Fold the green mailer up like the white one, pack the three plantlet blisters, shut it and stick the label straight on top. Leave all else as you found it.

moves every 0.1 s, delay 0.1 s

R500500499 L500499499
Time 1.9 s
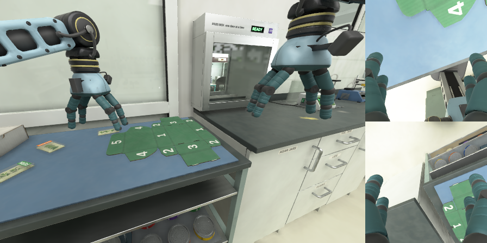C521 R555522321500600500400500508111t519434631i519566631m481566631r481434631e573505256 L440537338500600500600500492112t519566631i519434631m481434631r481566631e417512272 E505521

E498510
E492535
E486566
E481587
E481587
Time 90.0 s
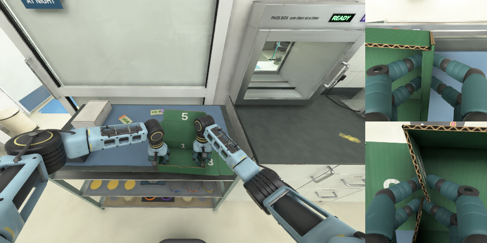C545 R523658336501597475400501500000t518494629i519506630m481499626r481487626e560605283 L472654334500600500400500501005t519512628i519491627m481489627r481510627e413574294 E500545

L502510501t500498500i500501500m500502500
L502510501t500499500m500501500r500494498
Li500501500
Li500501500r500495498
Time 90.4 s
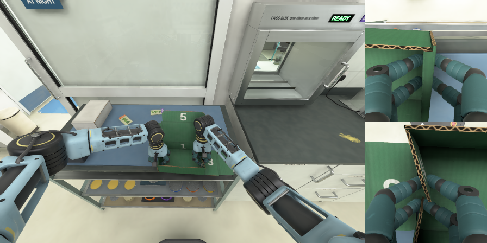C545 R523659336501597475400501500000t518494629i519507630m481499626r481487626e560605284 L471656334500600500400500501006t519512628i519490627m481489628r481510627e413575294 E500545

Lt500499500i500501500m500501500
Li500499500
Lr500496499
Rm500477484r500527487 Li500500499m500501500
Rt501518490i500472482m500481487r500523490 L503501501t500499500i500501500m500501500r500498500
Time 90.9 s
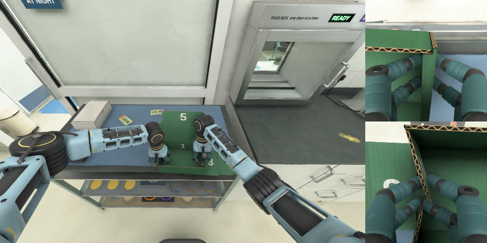C545 R523658336501597475400501500000t518494629i519507630m481500626r481487626e560605284 L471658334500600500400500501008t519513629i519489627m481488628r481511628e414576294 E500545

Rt501516492i500475485m500484490r500519493 L503499501t500501500i500500501m500499500r500501500
Rt501514493i500478487m500486492r500517494 L503498501t500503500i500498501m500497500r500502500
Ri500479488m500487493r500515495 L502498501t500504500i500495500m500495500r500504500
Rt501513494i500480489m500488494r500514496 L502490501t500508501i500491501m500492501r500508501
Rt501512495i500481490 L501477502t500508502i500490502m500492502r500511502
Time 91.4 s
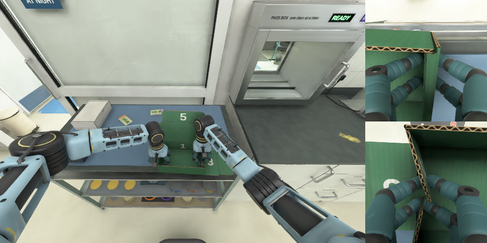C545 R523658336501597475400501500000t518494629i519507630m481500626r481487626e560605283 L472657334500600500400500501014t519517629i519486628m481485628r481515628e414576294 E500545

Rm500489495r500513497 L501466502i500492502m500493502r500508502
L500461502t500503501i500494502m500495502r500505502e491479501
Ri500482490m500490495r500512497 L493464503m500496501
L483471505
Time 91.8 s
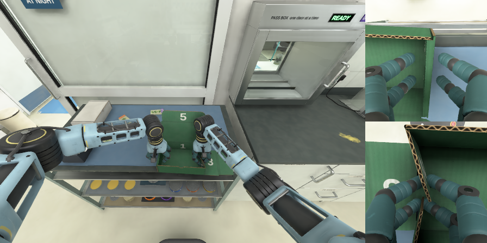C545 R522658336501597475400501500000t518494630i519507630m481500626r481487627e560605283 L472646334500600500400500502031t519524631i519477630m481477631r481524631e411572294 E500545

Rt501511495i500482491 L481485505t500501500r500501500
L486500504i500499500
L494511503
L499516502
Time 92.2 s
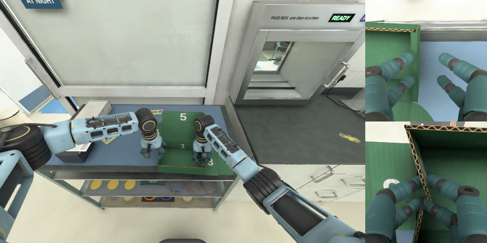C545 R523658336501597475400501500000t518494630i519507630m481500626r481487627e560605284 L466642335500600500400500501033t519525631i519476631m481475631r481525631e407568292 E500545

L501514502
Rt501510495i500484492m500491496r500510498 Lm500499501
Rt500504498i500492497m500496498r500505499 L500504502
R502513499t500499500i500501500m500501500r500499500 L500493502i500498501m500497502
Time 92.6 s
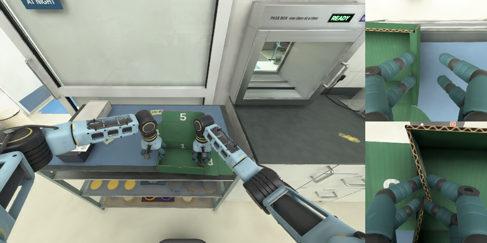C545 R522659336500597475400500500000t518494630i519507630m481500626r481487627e559605284 L466644336501600501400501502032t519525631i519476630m481477630r481525631e407569292 E500545

Rt500497500i500503500m500503500r500497500 L512486501498499501500
R502511498t500496500i500504500m500505501r500495501 L529481500497500501500t500502500i500497501m500496502r500502500
R504496498t501491500i500508500m500513504r500490504 L544487499496500501500m500498500
R507474499t501491501m500518507r500485507 L550500500495500501500t500503500i500498500r500503500
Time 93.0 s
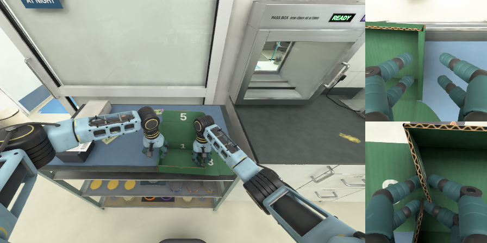C545 R523659335501597475400501500005t518490630i519511630m481501624r481486624e560605283 L471639335500600499400500501036t519526631i519474631m481473632r481526631e409568293 E500545

R514459499504504505500t501494501m500521508r500482508 L547517502495500501500r500502500
R521451499513509510500r500484505e542508485 L540531502495500500500e545516511
R529458496521515516500i500502501m500504502r500501502e560514470 L529540502495500500500e542519506
R536468496525518522500i500499500m500498499r500504499e565516457 L518544504495500500500
